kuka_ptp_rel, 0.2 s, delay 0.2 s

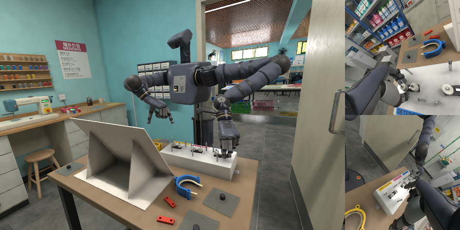R joints 86 -9 -84 62 116 -76 -63, 435 201 197, 1 0 -100, -65 76 0, 72, tips 15 -12 123, 16 106 124, 6 43 75, -10 40 66, -21 39 60. L joints 66 108 -100 138 28 -65 103, 310 476 81, 0 -1 -100, -65 -76 0, 25, tips 15 -27 124, 23 -66 125, 6 -67 125, -10 -41 60, -22 -40 54. Torso joints 753. Base. Camera 849 824 415, -60 -76 -25, -77 63 -7

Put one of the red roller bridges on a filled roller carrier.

R: PTP_REL {A1 0.01, A2 3.79, A3 -0.09, A4 5.06, A5 -1.01, A6 2.30, A7 4.32}
R: GRIP(46.9)
R: SET_thumb({thumb_x 0.1, thumb_y 7.4, thumb_z -2.6})
R: SET_index({index_x 0.0, index_y -8.1, index_z -4.4})
L: PTP_REL {A1 0.14, A2 0.33, A3 0.61, A4 0.63, A5 0.61, A6 -0.58, A7 -0.39}
L: SET_ring({ring_x 0.1, ring_y 0.0, ring_z 1.0})
